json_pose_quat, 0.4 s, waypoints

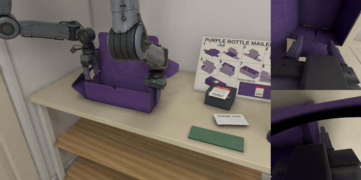R 308 -234 46, 3 6 -100, 5 -100 -6, 26. L 291 122 117, 0 1 -100, -100 -3 0, 68. Base. Camera -510 -564 567, 78 41 -47, 45 -89 -3
{"right": {"position": [0.308, -0.234, 0.046], "rotation": [0.028, -0.999, -0.022, -0.017], "gripper": 0.026}, "left": {"position": [0.291, 0.122, 0.117], "rotation": [0.004, -0.719, 0.695, 0.000], "gripper": 0.068}, "base": [0.000, 0.000, 0.000]}

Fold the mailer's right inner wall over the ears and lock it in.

{"right": {"position": [0.308, -0.237, 0.044], "rotation": [0.000, -1.000, -0.022, 0.000], "gripper": 0.023}, "left": {"position": [0.287, 0.122, 0.109], "rotation": [0.002, -0.720, 0.694, 0.004]}}
